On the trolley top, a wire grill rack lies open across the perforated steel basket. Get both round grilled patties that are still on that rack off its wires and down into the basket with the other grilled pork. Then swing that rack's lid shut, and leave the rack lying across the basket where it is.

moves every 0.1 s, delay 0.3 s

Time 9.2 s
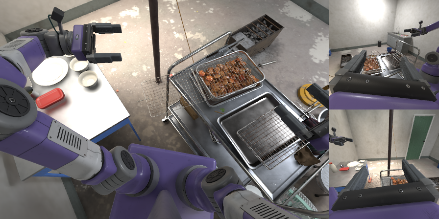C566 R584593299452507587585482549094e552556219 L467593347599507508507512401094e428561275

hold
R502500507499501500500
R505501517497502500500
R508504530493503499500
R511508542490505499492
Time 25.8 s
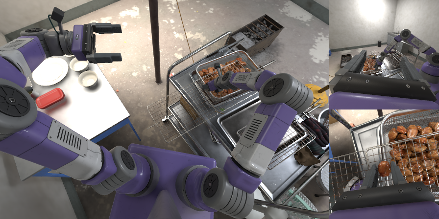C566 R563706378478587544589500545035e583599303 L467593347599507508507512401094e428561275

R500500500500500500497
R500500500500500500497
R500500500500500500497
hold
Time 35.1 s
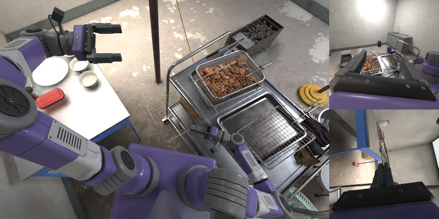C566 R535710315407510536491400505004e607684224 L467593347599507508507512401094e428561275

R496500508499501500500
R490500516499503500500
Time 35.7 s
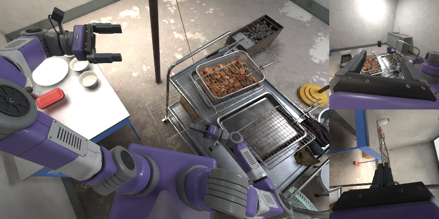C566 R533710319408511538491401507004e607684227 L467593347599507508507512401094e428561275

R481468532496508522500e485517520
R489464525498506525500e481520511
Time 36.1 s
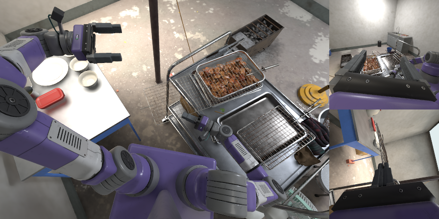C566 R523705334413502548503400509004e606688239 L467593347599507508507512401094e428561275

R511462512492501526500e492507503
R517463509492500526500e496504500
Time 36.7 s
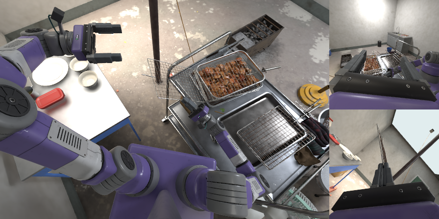C566 R525681345427462558556419518003e598695243 L467593347599507508507512401094e428561275

R533479511489501525500e501500496
R534482512488501525500e501499495
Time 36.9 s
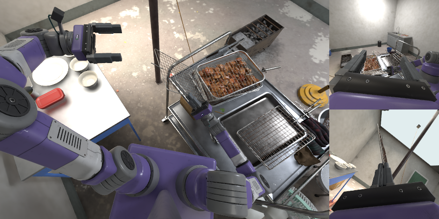C566 R530674347436452560571433522003e598695243 L467593347599507508507512401094e428561275

R536487513487501525500e502498495
R537490513487501524500e503497495
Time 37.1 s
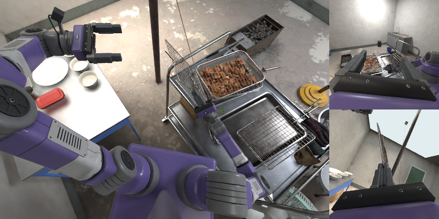C566 R537669349446445564582449526003e598695242 L467593347599507508507512401094e428561275

R537495513487501524500e504497495
R537499512487500524500e505495495
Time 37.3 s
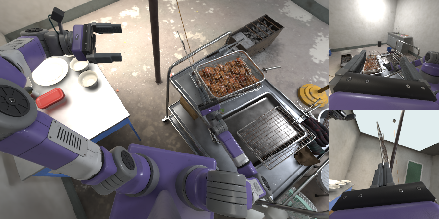C566 R544665351457442570590468529004e599695242 L467593347599507508507512401094e428561275

R537503512486499524500e508493495
R537506513486498523500e511490496
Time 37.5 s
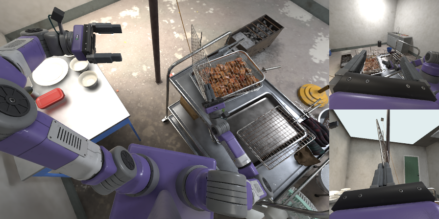C566 R552662354468442575595487530004e599694240 L467593347599507508507512401094e428561275

R536511513486498523500e514486498
R535514512487498524500e517481500
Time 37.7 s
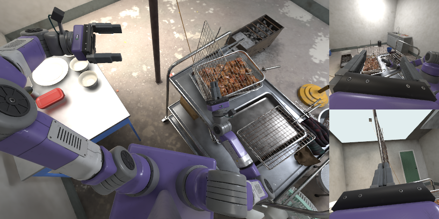C566 R560662356479445581595507530004e600693239 L467593347599507508507512401094e428561275

R533518511488497524500e519478502
R532521511488497524500e518477503
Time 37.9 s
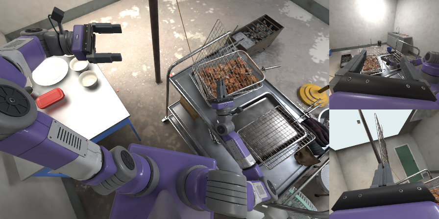C566 R568663359487450586592526529004e602691239 L467593347599507508507512401094e428561275

R530525510488497524500e512485501
R527527509489497525500e505493500
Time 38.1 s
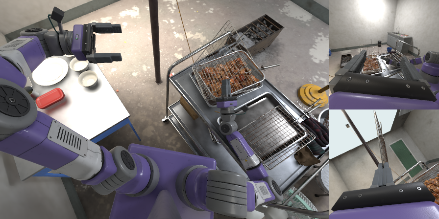C566 R576666362494457590585545527004e606688239 L467593347599507508507512401094e428561275

R524531508490498525500e505493502
R522532508491498525500e504494504
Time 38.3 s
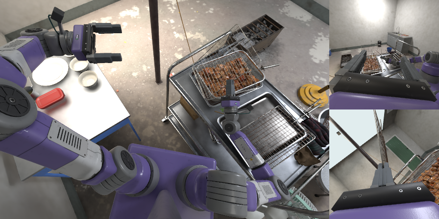C566 R583670364500465593575562524004e609683239 L467593347599507508507512401094e428561275

R518533506492499524500e500501502
R515532505493500522500e496505501
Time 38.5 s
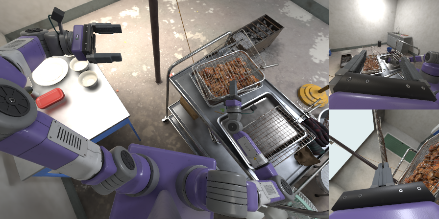C566 R589676366504473596562576519003e611681239 L467593347599507508507512401094e428561275

R510527503494500518500e499501503
R507521502496500514500e503496505
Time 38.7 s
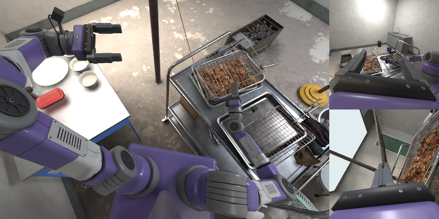C566 R594683367507480598546588514003e612680240 L467593347599507508507512401094e428561275

R504516501497500511500e503497504
R503512501498500507515e500500502
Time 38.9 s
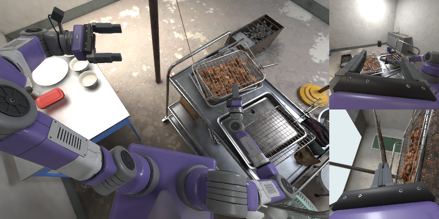C566 R597690368510487599530595509003e611681240 L467593347599507508507512401094e428561275

R501506501499500504500e499501500
R500502500e499501500
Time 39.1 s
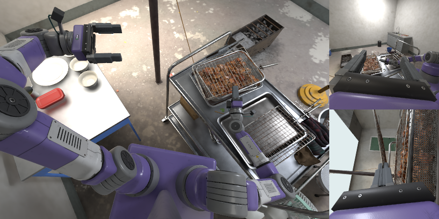C566 R599695369511492599519598506003e611680241 L467593347599507508507512401094e428561275

Re499501499
hold
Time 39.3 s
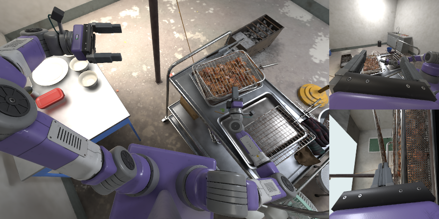C566 R599698369511494599513599504003e612680241 L467593347599507508507512401094e428561275

hold
hold
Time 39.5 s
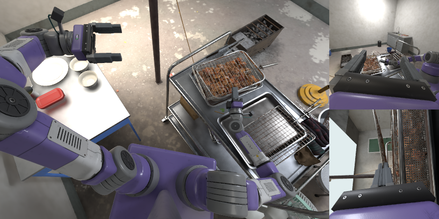C566 R599698369511495599511599504003e611680241 L467593347599507508507512401094e428561275

hold
hold
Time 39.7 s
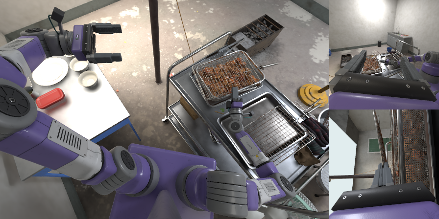C566 R599699369511495599512599504005e611680241 L467593347599507508507512401094e428561275

hold
R500500501490500497500e520468511
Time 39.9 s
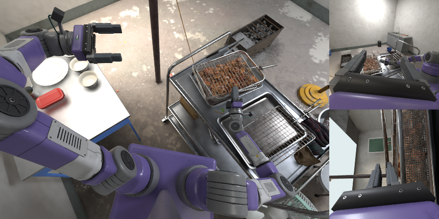C566 R599698369511495599512599504018e611680241 L467593347599507508507512401094e428561275

R500502501480500493500
R501501497478498492500
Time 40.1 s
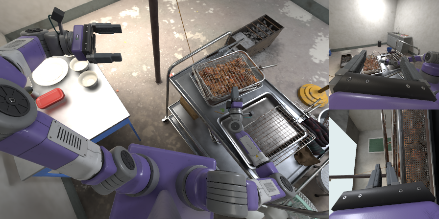C566 R599698369511495599512599504018e611680241 L467593347599507508507512401094e428561275

R502499491481497494500
R505491482487494495500
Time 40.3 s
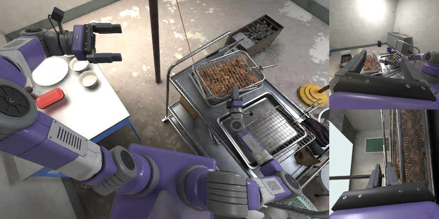C566 R599698369511504599515599495018e614675243 L467593347599507508507512401094e428561275

R507482475492492497522
R508473473494492498500e507442481
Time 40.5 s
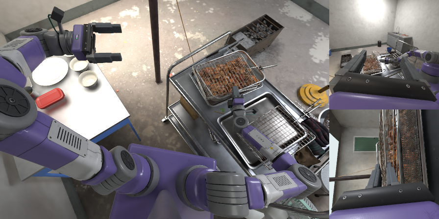C566 R600699368510519598520596480018e621661247 L467593347599507508507512401094e428561275

R507464476495492498540e502432485
R505460481496493498540e496434488
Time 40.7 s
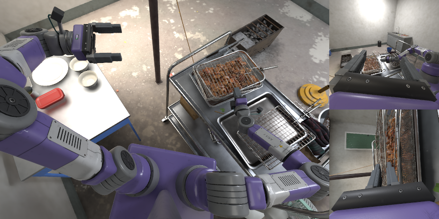C566 R601696364506527596525593473018e624649248 L467593347599507508507512401094e428561275

R503461485498495499540e492446488
R502468490499497500540e493465487
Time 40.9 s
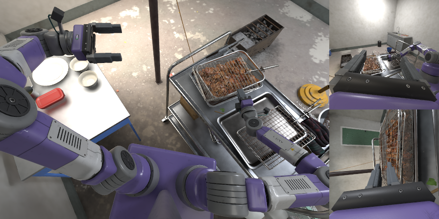C566 R602690358501530595528591470026e626638244 L467593347599507508507513401094e428562275

R502478494500498500532e495481489
R502489497e498492493
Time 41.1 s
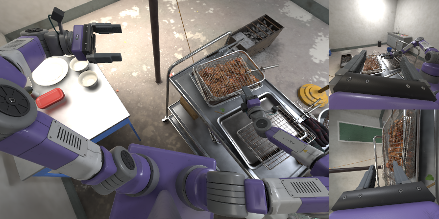C566 R603681354497533594530590469055e625623240 L467593347599507508507512401094e428562275

R500496499500499500500
R500499501
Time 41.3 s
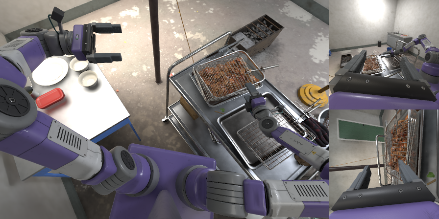C566 R604675352496534594531590469084e624614238 L467593347599507508507512401094e428562275

hold
hold
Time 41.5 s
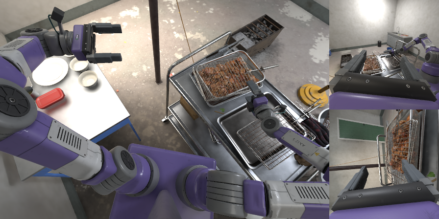C566 R604673352495534594531590470094e623612236 L467593347599507508507512401094e428562275

hold
hold
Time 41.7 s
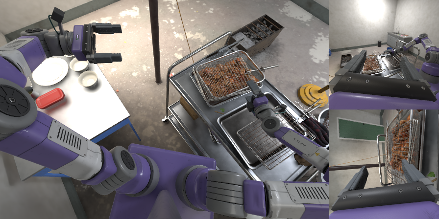C566 R604673352495534594531590470094e623612236 L467593347599507508507512401094e428561275

hold
hold
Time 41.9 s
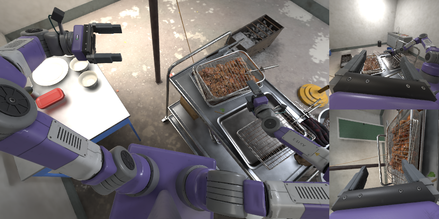C566 R604673352494534594531590470094e623612236 L467593347599507508507512401094e428562275

hold
hold
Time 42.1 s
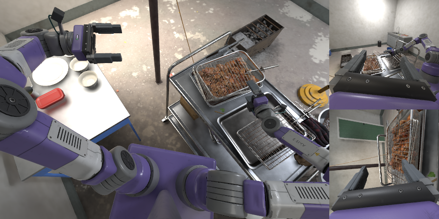C566 R604673352494534594531590470094e623612236 L467593347599507508507512401094e428561275

hold
hold
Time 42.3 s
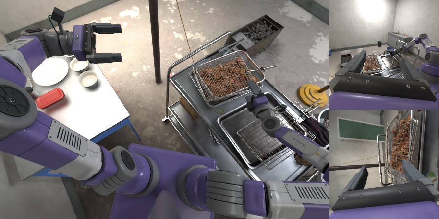C566 R604673352494534594531590470094e623612236 L467593347599507508507512401094e428561275

hold
hold
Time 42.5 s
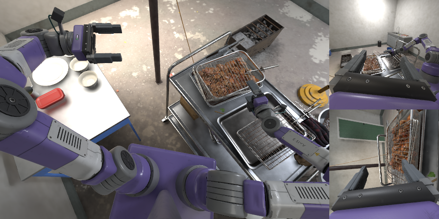C566 R604673352494534594531590470094e623612236 L467593347599507508507512401094e428561275

done
